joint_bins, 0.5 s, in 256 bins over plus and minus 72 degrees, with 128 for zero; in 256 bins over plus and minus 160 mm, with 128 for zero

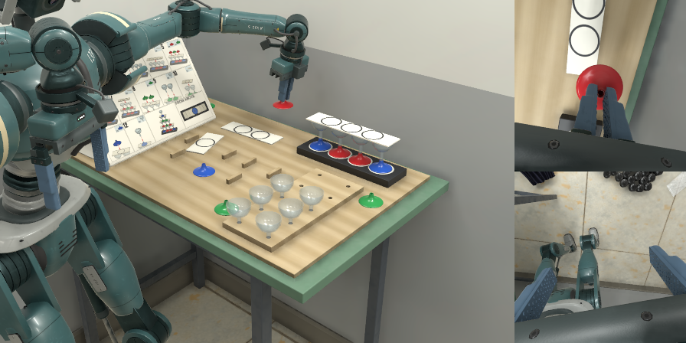R joints -11 125 36 122 -49 88 -133, 319 -267 357, 0 0 -100, 0 -100 0, 110. L joints 99 89 -106 71 -95 93 -39, 310 668 144, -19 7 -98, 35 93 0, 9. Torso joints 444. Base. Camera 873 -917 807, -33 81 -48, 93 37 -1

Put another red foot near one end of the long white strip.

128 128 128 128 128 128 128 255 127 96 131 105 135 134 136 15 128 128 128 128
